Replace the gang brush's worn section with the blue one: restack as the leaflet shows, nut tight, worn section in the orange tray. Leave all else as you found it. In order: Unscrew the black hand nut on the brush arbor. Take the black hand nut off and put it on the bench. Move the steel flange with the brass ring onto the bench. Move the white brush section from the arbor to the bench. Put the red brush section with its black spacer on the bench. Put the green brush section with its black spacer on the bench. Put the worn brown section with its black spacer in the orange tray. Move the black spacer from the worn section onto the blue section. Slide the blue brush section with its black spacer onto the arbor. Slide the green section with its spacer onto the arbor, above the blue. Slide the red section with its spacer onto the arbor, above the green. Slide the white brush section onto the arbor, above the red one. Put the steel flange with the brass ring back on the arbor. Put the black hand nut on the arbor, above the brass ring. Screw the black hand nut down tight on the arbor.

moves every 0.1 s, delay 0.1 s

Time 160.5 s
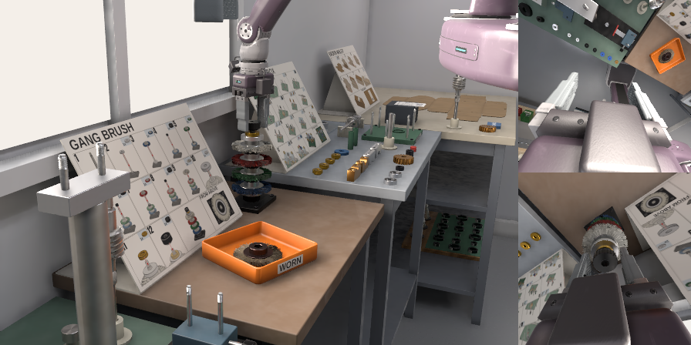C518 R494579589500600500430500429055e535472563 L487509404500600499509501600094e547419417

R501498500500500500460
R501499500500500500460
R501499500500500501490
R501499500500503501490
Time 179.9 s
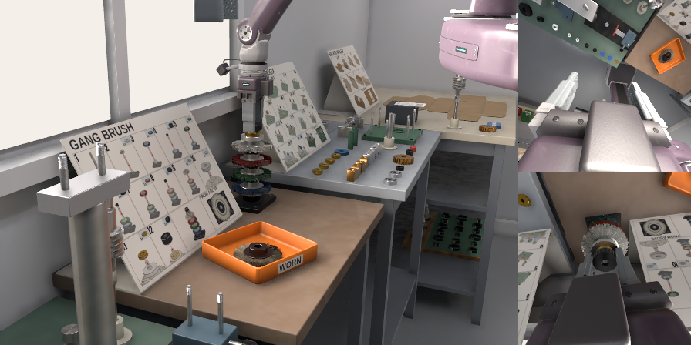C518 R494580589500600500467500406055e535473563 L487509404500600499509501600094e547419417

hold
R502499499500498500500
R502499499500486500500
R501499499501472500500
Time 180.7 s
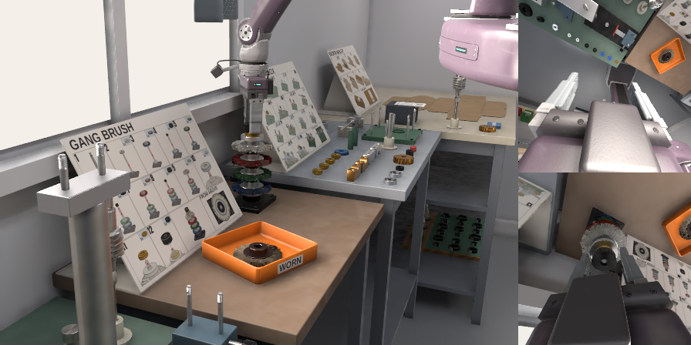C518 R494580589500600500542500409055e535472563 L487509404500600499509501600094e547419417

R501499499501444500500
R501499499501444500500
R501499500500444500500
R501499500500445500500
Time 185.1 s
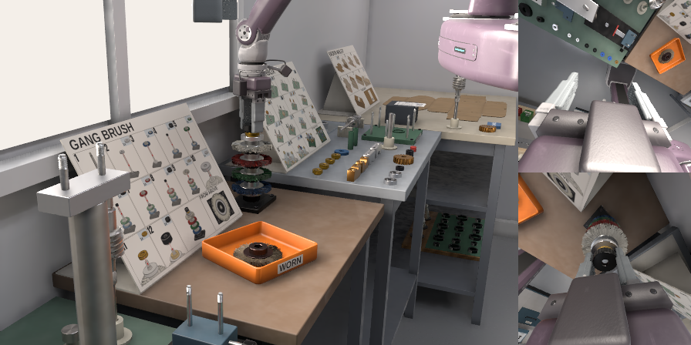C518 R493581589500600500461500592041e535473563 L487509405500600499509501600094e547419417

R504499499500554500500
R504499499500555500500
R504499498500555500500
R504499498499555500500
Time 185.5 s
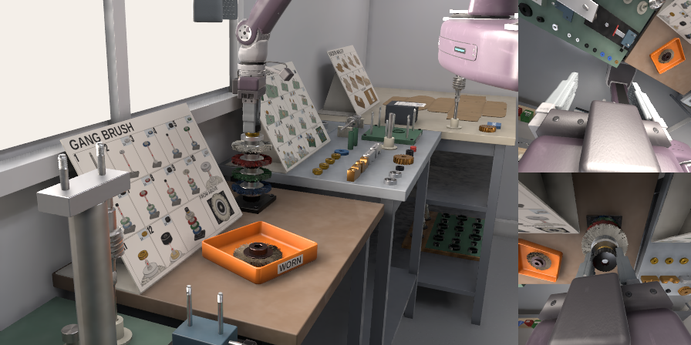C518 R493581589500600501538499592041e535473563 L487509405500600499509501600094e547419417

R504499498499555500500e498499501 Le498502499
R503499497499555501500
R503499497499555501500
R503499497499554501500
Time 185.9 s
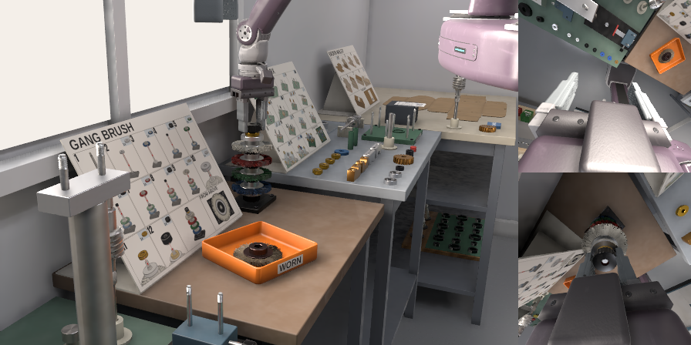C518 R494581589500600501593500537040e535473563 L487509405500600499509501600094e547419418

R502499498499547500500
R502499498499537500500
R502499498499522500500
R502499498499509500500
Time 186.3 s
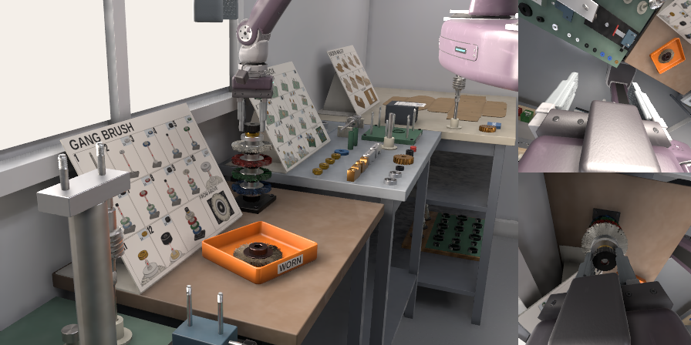C518 R494581589500600501599500487040e535473563 L487509405500600499509501600094e547419417

hold
hold
R502499498500510501500
R502499498500518501500
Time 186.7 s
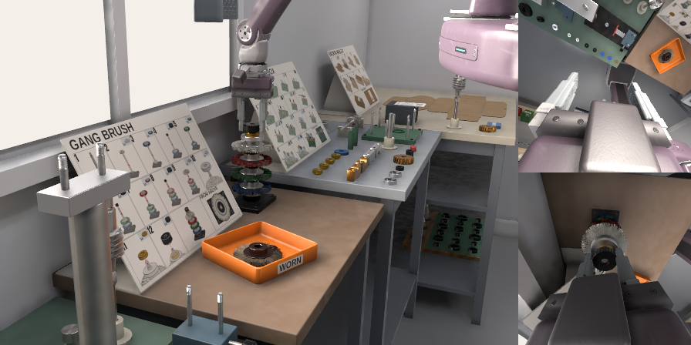C518 R494581589500600501598500482040e535473563 L487509405500600499509501600094e547419417

R502499498499525501500
R502499498499530501500
R502499498499533501500
R502499498500534501500
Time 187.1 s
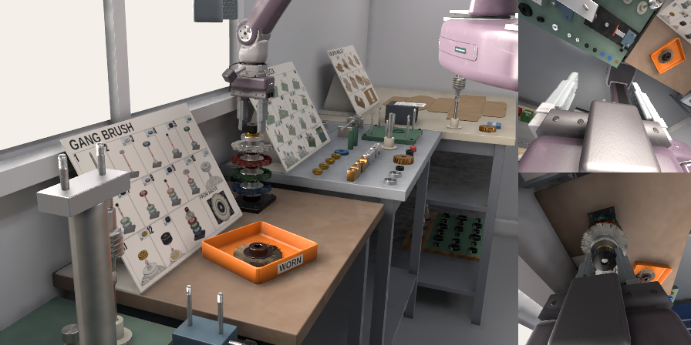C518 R494581589500600500584500446040e535473563 L487509405500600499509501600094e547419417

R502499498500533500500
R502499498500533500500
R502499498500529501500
R502499498499523501500
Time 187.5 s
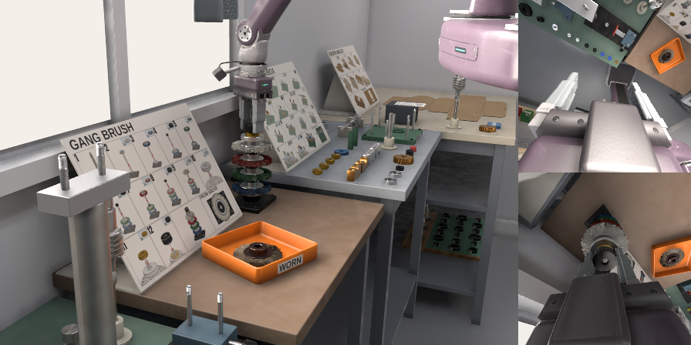C518 R493581589500600501555500416041e535473563 L487509405500600499509501600094e547419417

R503499499500515500500
hold
R503499499500503500500
hold
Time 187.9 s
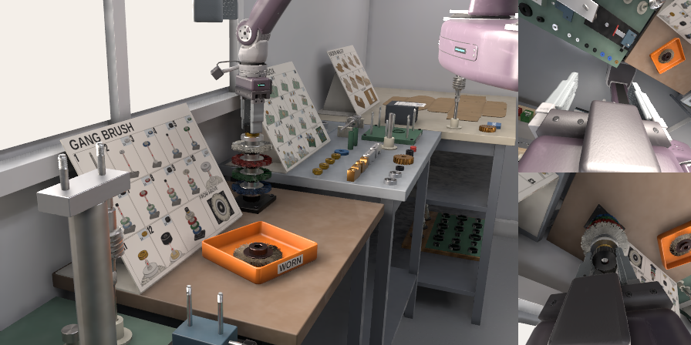C518 R493581589500600500545500411041e535473563 L487509404500600499509501600094e547419417

hold
R503499499500502500523
hold
hold
hold
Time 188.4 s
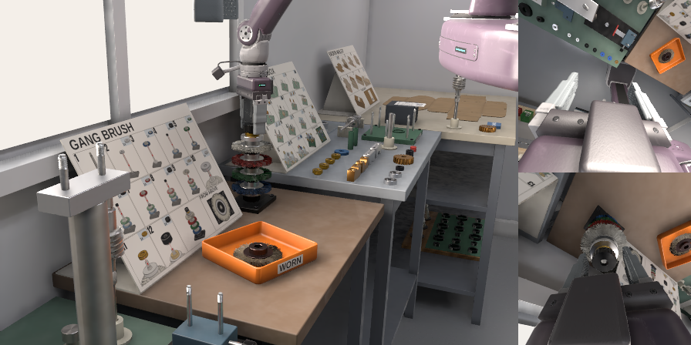C518 R494581589500600500544500410064e535473563 L487509404500600499509501600094e547419417

hold
hold
hold
hold
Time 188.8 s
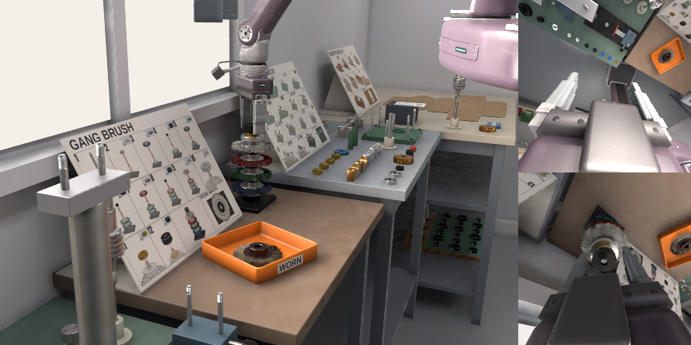C518 R494581589500600500543500410064e535473563 L487509404500600499509501600094e547419417

R502493499500500500530
R502486499
R502476498
R505467496
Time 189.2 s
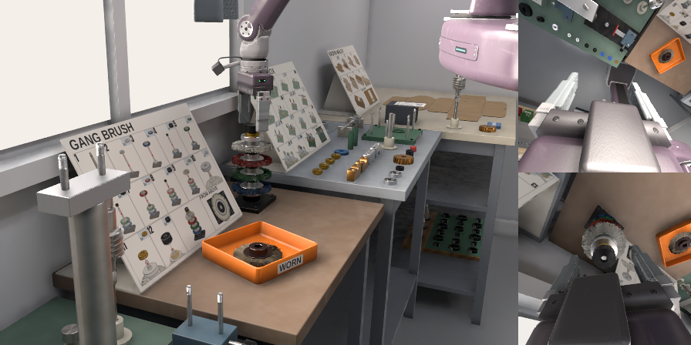C518 R494576589500600500543500410094e536468562 L487509405500600499509501600094e547419417

R514461491
R523460486
R527465483
R526471483
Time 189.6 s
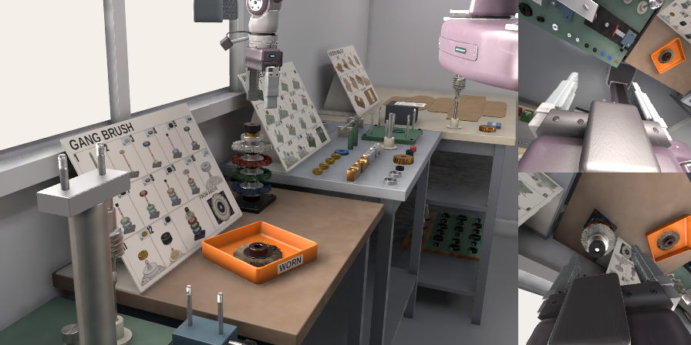C518 R502560584499600501543501410094e541450559 L487509404500600499509501600094e547419417

R521479486
R515486490
R509492494
R506495497
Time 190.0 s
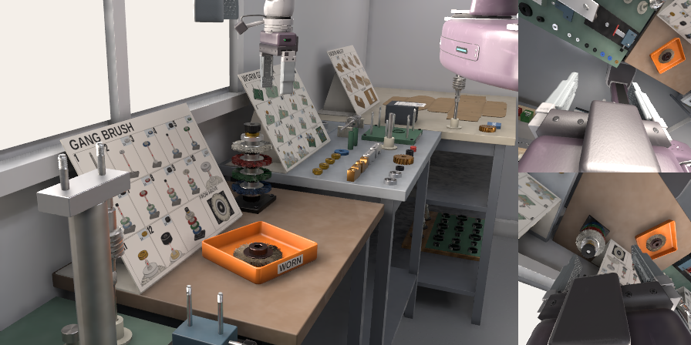C518 R508554580499600501543501410094e545442556 L487509404500600499509501600094e547419417

hold
hold
hold
hold
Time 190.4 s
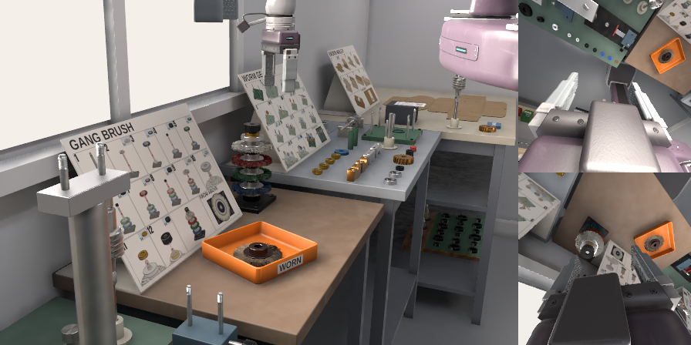C518 R509553580500600500543500410094e546442556 L487509404500600499509501600094e547419417

hold
R501499499
hold
hold
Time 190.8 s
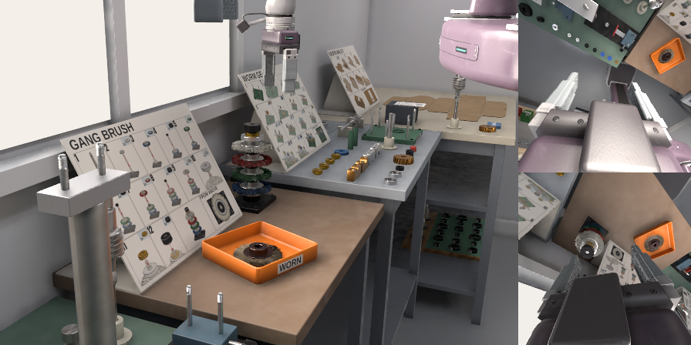C518 R509553579500600500543500410094e546441556 L487509404500600499509501600094e547419417

hold
hold
hold
hold
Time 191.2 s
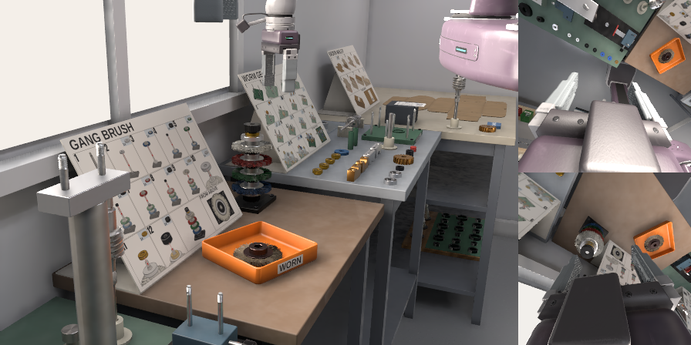C518 R509553579500600500543500410094e546441556 L487509404500600499509501600094e547419417

done
